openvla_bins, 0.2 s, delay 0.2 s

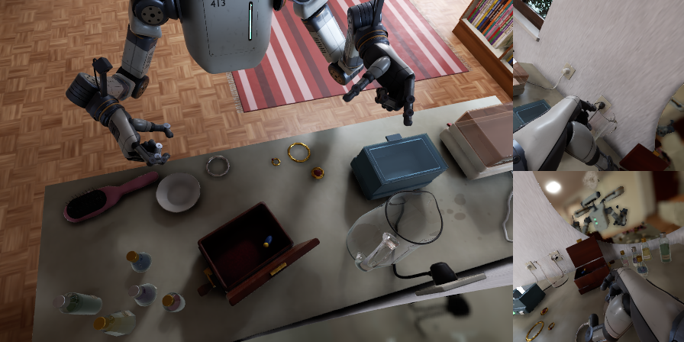R -191 -54 645, 86 22 45, 8 83 -56, 30, tips 17 15 109, 16 76 108, 6 44 74, -10 40 66, -21 39 59. L 231 -119 541, -46 87 -19, -88 -43 20, 72, tips 15 12 123, 15 -106 124, 6 -44 75, -10 -40 67, -21 -39 60. Camera 682, 4 -47 -88

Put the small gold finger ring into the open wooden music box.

159 129 144 126 107 124 60 128 131 127 128 127 127 128 128 127 128 128 128 128 128 128 128 128 128 128 128 128 190 128 128 128 128 128 128 128 128 128 128 128 128 128 128 128
